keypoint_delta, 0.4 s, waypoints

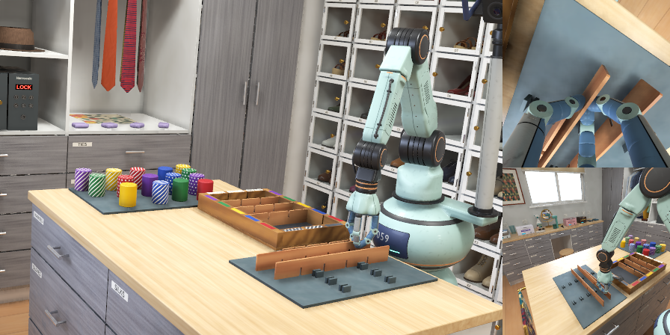R 356 555 1777, 0 100 0, 57 0 -82, 0, tips 0 -9 146, 5 5 145, -5 4 145. Base. Camera 601, 2 20 98, 100 -10 0

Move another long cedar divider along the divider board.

R500413500482500528519500473t500527482i471481472m530481471 B500500500
